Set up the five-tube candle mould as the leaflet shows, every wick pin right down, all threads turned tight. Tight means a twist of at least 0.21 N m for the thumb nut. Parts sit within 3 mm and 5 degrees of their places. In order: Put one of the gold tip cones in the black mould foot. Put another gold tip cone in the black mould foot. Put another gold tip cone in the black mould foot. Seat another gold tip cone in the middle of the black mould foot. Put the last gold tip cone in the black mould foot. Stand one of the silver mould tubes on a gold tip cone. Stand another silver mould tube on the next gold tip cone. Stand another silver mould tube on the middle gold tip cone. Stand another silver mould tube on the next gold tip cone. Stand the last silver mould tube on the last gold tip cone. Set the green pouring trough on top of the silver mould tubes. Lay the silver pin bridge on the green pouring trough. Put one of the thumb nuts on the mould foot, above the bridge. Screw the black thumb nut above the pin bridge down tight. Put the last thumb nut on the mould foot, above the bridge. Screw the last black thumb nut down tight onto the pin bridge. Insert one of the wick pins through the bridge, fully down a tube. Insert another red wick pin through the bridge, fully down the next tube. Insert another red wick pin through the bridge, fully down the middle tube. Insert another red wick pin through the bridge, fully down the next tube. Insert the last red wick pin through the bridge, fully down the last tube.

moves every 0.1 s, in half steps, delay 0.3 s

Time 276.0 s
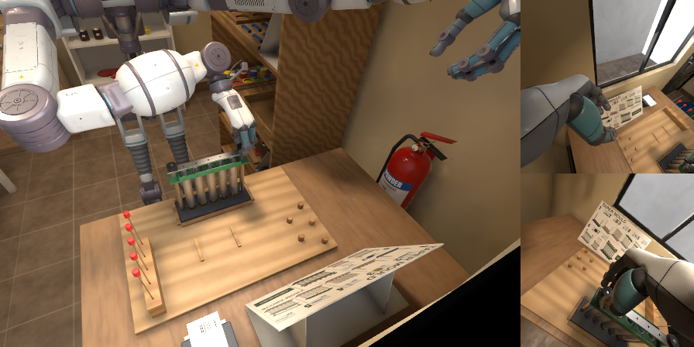C545 R490638419500600500554500416022t521536653i534578654m509579654e379591379 L594551383447585504479483596042t522473653i530411655m506411654e539545470

R497498498503406500500t500497500
R498502499504412501500m500501500e452456481
R500500497503420500500i500502500m500501500e471444482
R501498496503428500500
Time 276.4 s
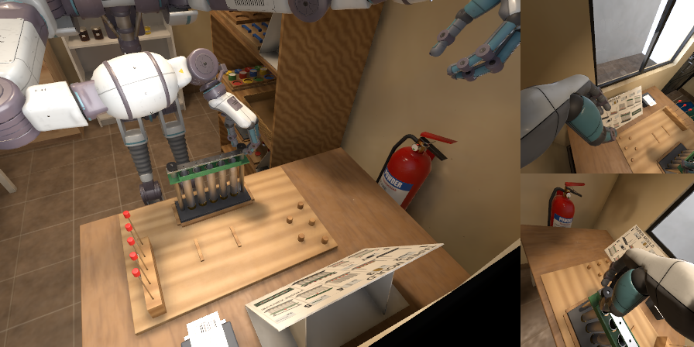C545 R490638419499600498590500457027t521534653i534580654m509582654e366584374 L594551383447585504479483596042t522473653i530411655m506411654e539545470

R500502500504432501500t500499500i500502500
R500500500503432500500
R500500497503432500500
R500500500504434501500
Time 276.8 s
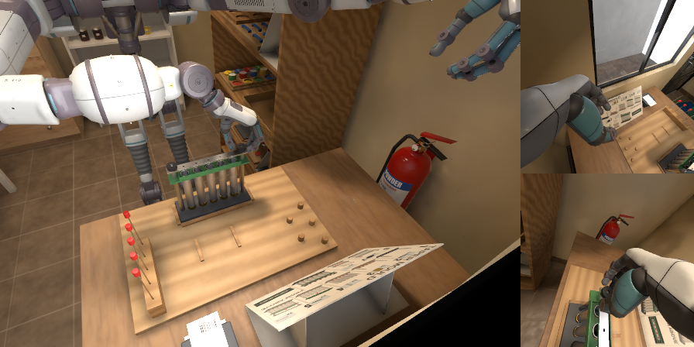C545 R490638419499600498599501515031t521532653i534583654m509584654e360575370 L594551383447585504479483596042t522473653i530411655m506411654e539546470

R502500501503440502500t500503500i500498500m500497500e530540513
R502502501502450501500t500504500i500497500m500496500
R500502500502468501500t500504500i500497500m500496500
Rt500504500i500496500m500495500
